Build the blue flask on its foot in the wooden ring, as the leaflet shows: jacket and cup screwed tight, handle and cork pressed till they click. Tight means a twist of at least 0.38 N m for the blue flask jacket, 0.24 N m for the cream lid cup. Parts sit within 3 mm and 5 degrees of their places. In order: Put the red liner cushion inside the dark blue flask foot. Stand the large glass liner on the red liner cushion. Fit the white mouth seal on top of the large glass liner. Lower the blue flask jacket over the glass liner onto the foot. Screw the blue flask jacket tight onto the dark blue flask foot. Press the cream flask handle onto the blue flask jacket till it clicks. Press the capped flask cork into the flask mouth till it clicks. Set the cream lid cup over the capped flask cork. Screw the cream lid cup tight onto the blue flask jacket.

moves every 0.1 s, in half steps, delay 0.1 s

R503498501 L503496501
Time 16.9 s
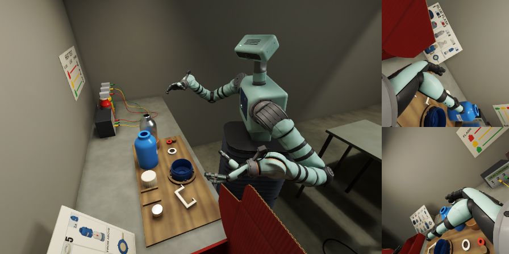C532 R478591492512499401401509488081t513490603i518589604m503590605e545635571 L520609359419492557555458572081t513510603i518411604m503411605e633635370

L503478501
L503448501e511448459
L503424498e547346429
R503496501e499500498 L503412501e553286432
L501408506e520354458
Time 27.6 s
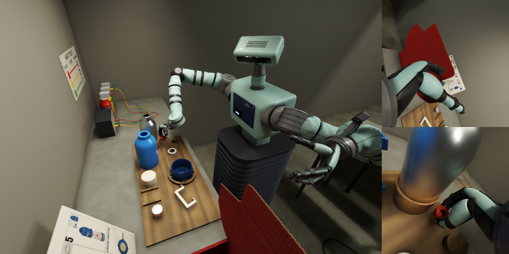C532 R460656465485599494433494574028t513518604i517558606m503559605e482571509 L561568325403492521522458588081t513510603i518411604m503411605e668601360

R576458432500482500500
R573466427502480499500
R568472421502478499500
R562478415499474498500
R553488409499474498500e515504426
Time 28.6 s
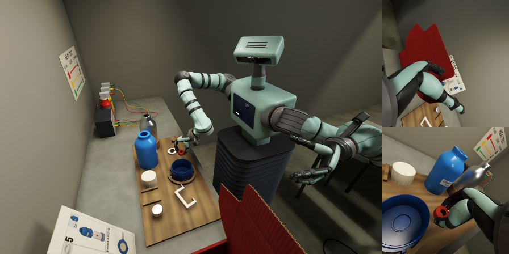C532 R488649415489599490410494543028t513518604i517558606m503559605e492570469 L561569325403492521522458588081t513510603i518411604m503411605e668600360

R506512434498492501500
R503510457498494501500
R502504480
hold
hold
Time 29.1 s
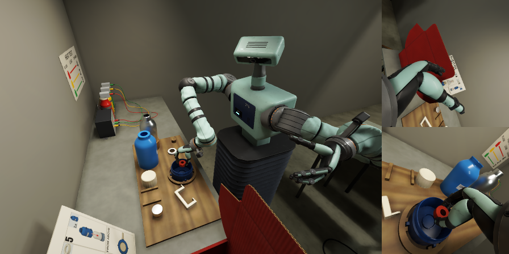C532 R489652404489599490408494539028t513518604i517558606m503559605e496574461 L561569325403492521522458588081t513510603i518411604m503411605e668600360

R499498503
R499500503
R498516501500500504500
R497534502502502508500
R498542501
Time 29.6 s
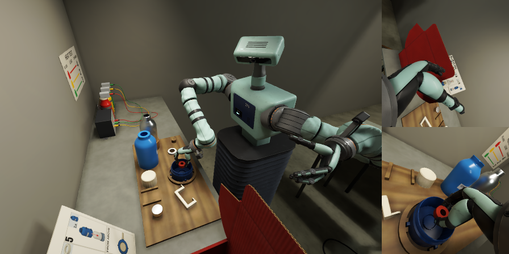C532 R488656404486599490408491539028t513518604i517558606m503559605e497577459 L561569325403492521522458588081t513510603i518411604m503411605e668601360

R501542502501500502500e504540491
R502538503e501538495
R500530504
R499522503
R501512502
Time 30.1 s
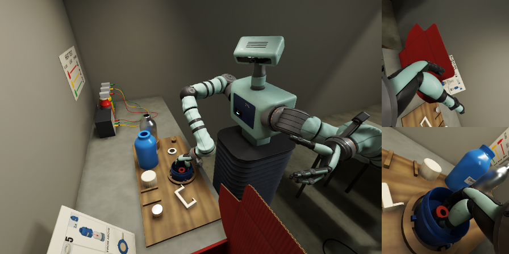C532 R488666404485599491409490539028t513518604i517558606m503559605e497585458 L561569325403492521522458588081t513510603i518411604m503411605e668600360

hold
R502502503
hold
R501498502
Rt500508499i500494499m500498500
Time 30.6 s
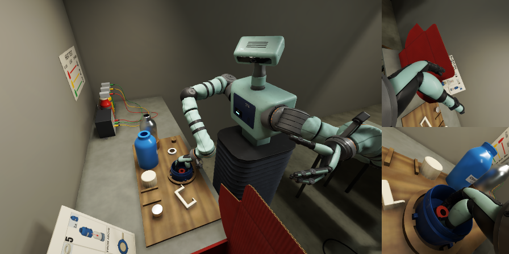C532 R488667404485598491409490539028t513518604i517558606m503559605e497585458 L561569325403492521522458588081t513510603i518411604m503411605e668600360

Rt500503500i500498500m500499500
Rt500499500i500501500m500501500
Rt500498500i500501500
Rt500498500i500501500m500502500
Rt500497500i500502500m500502500
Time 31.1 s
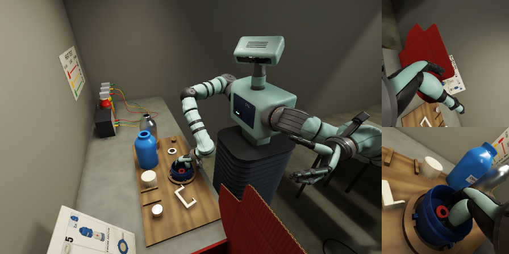C532 R488667404485598491409490539032t513517604i518561606m503561605e497586458 L561569325403492521522458588081t513510603i518411604m503411605e668601360

Rt500496500i500503500m500503500
Rm500501500
Rt500496500
Rt500499500
R499492503t500501500
R499468503m500501499
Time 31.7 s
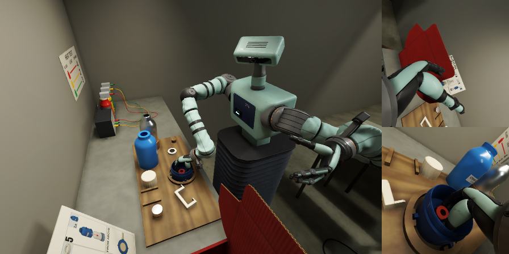C532 R488667404485598491409490539038t512513604i518564606m503563605e497585458 L561569325403492521522458588081t513510603i518411604m503411605e668600360

R502440503
R500424507498504501500i500501500
R495418515497510502500i500501499m500500501
R479418535492522502500m500500501e483450535
R463422559489534504500
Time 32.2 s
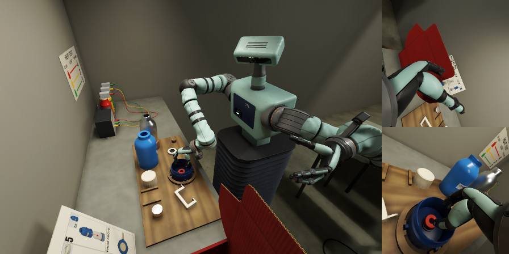C532 R487652405484598490410490542037t513514604i518564606m503564604e496574461 L561569325403492521523458588081t513510603i518411604m503411605e668601360

R455430570486544508500
R453436571484552512500
R458444566481556516500
R462450562481558518500
R463456559483560522500
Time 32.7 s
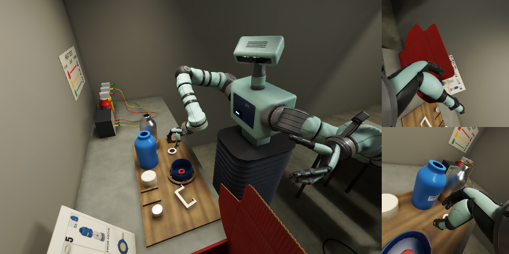C532 R476634422470594484436492576038t513514604i518565605m503564605e491562475 L561569325403492521523458588081t513510603i518411604m503411605e668601360

R463458559484560528500
R463460559486558531500
R460462558488556535500e507478505
R458460559492554537500e517466497
R456460563494550538500
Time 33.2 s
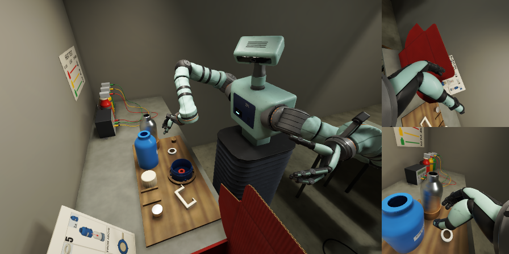C532 R463621440438578497491497600038t513514604i518565605m503564605e492554480 L561569325403492521522458588081t513510603i518411604m503411605e668601360

R452460565500544535500
R451462563501538530500e510480501
R460472551501528522500e509484499
R472482535502518515500
R485490518502510508500
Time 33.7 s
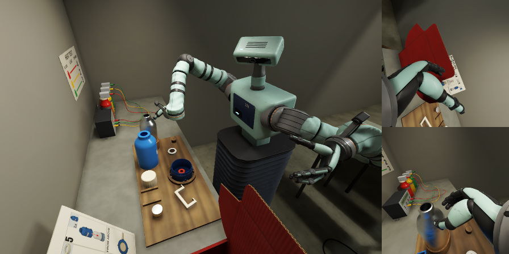C532 R451612455422559521526500597038t513514604i518565605m503564605e494549482 L561569325403492521522458588081t513510603i518411604m503411605e668601360

hold
hold
hold
R502498503t500497500i500503500m500504500
Rt500492500i500508500m500509500
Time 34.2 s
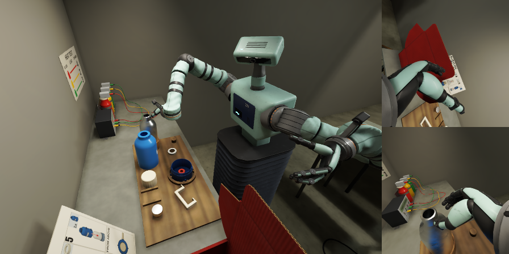C532 R449611456421557523528500596039t513514604i518565605m503564605e494549482 L561569325403492521522458588081t513510603i518411604m503411605e668601360

Rt500489500i500510500m500511500
Ri500508500
hold
hold
R499500503
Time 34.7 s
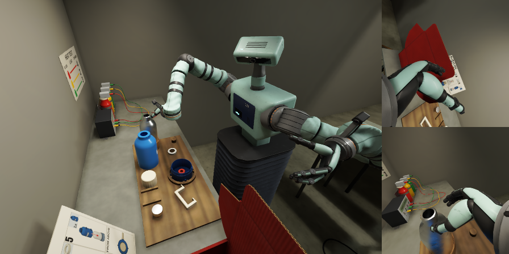C532 R449611456421557523528500596060t512503604i518575605m503575605e494549482 L561569325403492521522458588081t513510603i518411604m503411605e668601360

R486510508
R472520512
R466524513
R466524513
R474518511
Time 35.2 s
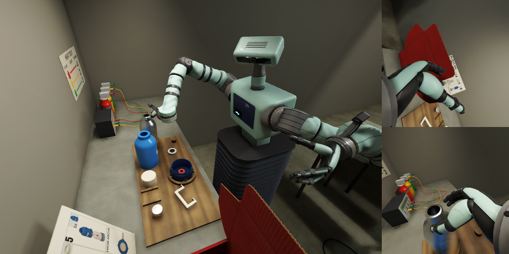C532 R442617459422558524529500596060t513503604i518576605m503575605e491555482 L561569325403492521522458588081t513510603i518411604m503411605e668601360

R484510509
R494504506
hold
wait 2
Rt500506500i500494500m500495500
hold
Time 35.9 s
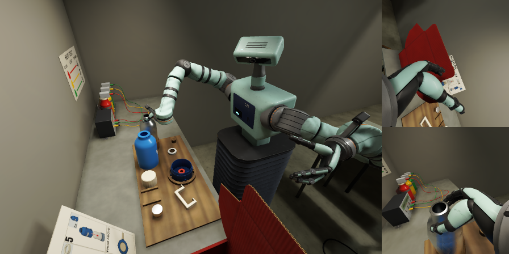C532 R440619459421557523528500596060t513503604i518575605m503575605e490557482 L561569325403492521522458588081t513510603i518411604m503411605e668601360

Ri500494500m500495500
Rt500505500i500495500m500495500
Rt500504500i500495500m500495500
Rt500504500i500495500m500495500
Rt500504500i500495500m500495500
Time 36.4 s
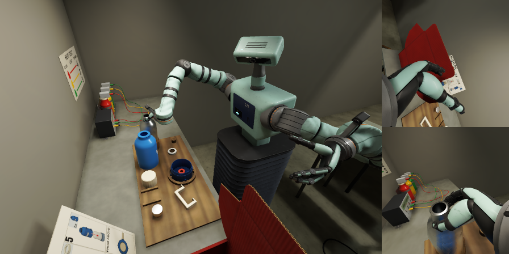C532 R440619459421557523528500596043t513511604i518566605m503567605e490556482 L561569325403492521522458588081t513510603i518411604m503410605e668601360

Rt500501500i500499500m501500500
Rt501513498i500493499m500496499
Rt502526494i499485497m500492498
Rt503534490i499479495m500488497
Rt503532490
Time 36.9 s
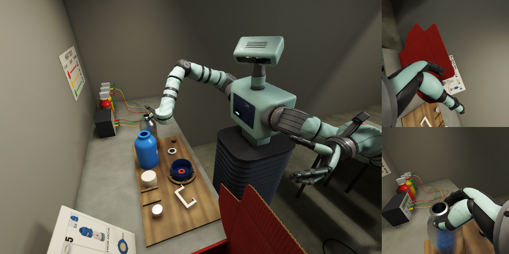C532 R440619459422557523528500596038t512514604i517564605m504566605e490556482 L561569325403492521522458588081t513510603i518411604m503411605e668601360

R501486502t504533489i500477493m500486496
R501468502
R502444503
R502422503
R515420503498498501500
